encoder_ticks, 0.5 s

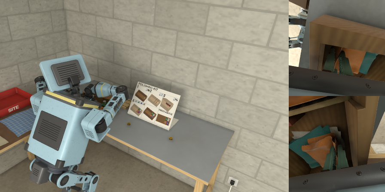R joints 138 1 -97 103 99 -64 5, 379 138 60, 3 30 -95, -99 -11 -6, 6. L joints 126 60 -82 139 98 -89 -5, 368 209 65, 7 -12 -99, 99 12 6, 12. Torso joints 332. Base. Camera -913 -1090 1137, 78 40 -48, 48 -87 6
3618,2061,949,3225,3176,1323,2105,6,3486,2735,1115,3624,3159,1038,1995,12,332,0,0,2048

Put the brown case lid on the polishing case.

3648,2059,969,3220,3217,1301,2099,14,3516,2736,1142,3620,3213,1021,1996,15,336,0,0,2048
